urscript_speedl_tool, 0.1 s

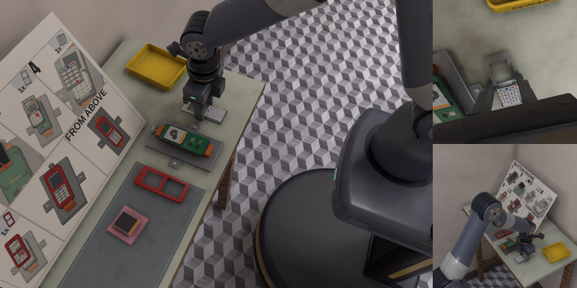R -11 685 501, 1 100 0, 40 0 92, 41. Base. Camera 698, 2 86 51, 100 -3 0

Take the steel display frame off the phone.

speedl(in_tool([0.000, 0.000, 0.000, 0.00, 0.00, 0.00]), a=5)
rq_move(133)
set_base([0.000, 0.000, 0.00])
